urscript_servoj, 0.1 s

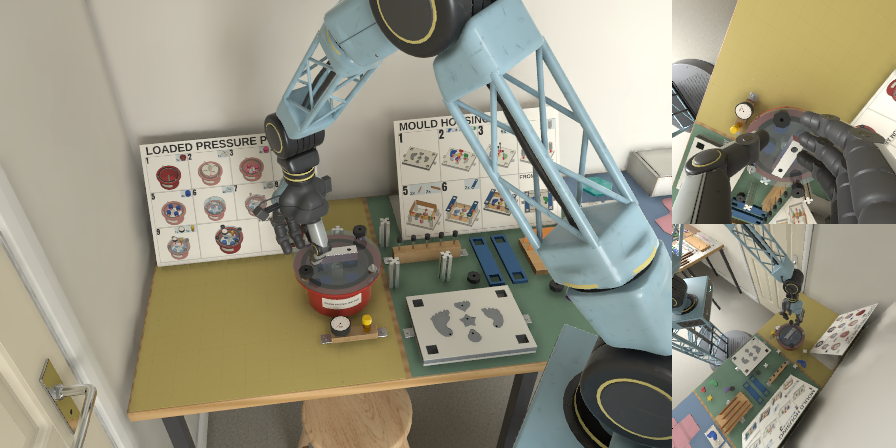R joints 3 34 -14 106 12 41 1, 683 -157 191, 0 -1 -100, 91 -41 0, 38, tips 0 -32 176, 30 30 178, 0 30 178, -30 30 178. Torso joints 559. Camera 137 536 974, 43 -64 -64, -85 -53 -4
servoj([0.0545, 0.5994, -0.2464, 1.8526, 0.2015, 0.7165, 0.0154])
rq_move(191)
set_thumb([0.000, -0.032, 0.176])
set_index([0.030, 0.030, 0.178])
set_middle([0.000, 0.030, 0.178])
set_ring([-0.030, 0.030, 0.178])
set_torso([0.559])

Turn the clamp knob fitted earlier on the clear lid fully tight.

servoj([0.0792, 0.5925, -0.1959, 1.8528, 0.1638, 0.7196, -0.1223])
rq_move(190)
set_ring([-0.030, 0.029, 0.178])
